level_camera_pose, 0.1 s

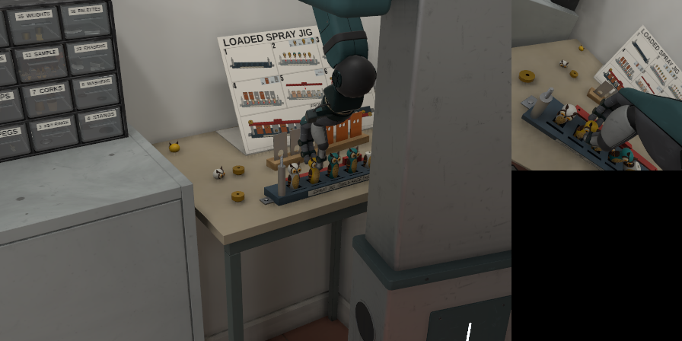R 116 484 1095, 2 100 1, -41 0 91, 19, tips 15 29 124, 24 63 126, 6 63 126. Base. Camera 551, -1 42 91, 100 2 0
R529621524502600501459500591019t500500500i500500500m500500500 B500500500

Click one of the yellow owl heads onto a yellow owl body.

R529621524502600501459500591004t500503500i500498499m500498499
